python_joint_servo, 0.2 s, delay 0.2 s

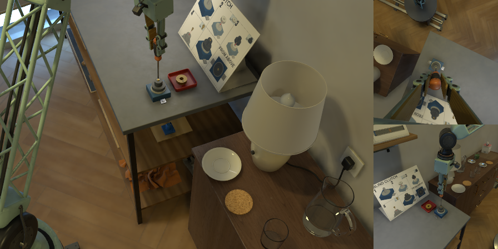R joints -43 35 91 -2 52 27, 644 563 258, 5 2 -100, -30 95 0, 32. Torso joints 147. Camera 251 -539 1266, 27 56 -78, 92 -39 4
arm.servo_j([-0.752, 0.608, 1.582, -0.029, 0.904, 0.466])
arm.gripper.move(0.032)
torso.move(0.147)

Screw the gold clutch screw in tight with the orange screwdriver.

arm.servo_j([-0.735, 0.606, 1.588, 0.012, 0.897, -0.197])
arm.gripper.move(0.000)
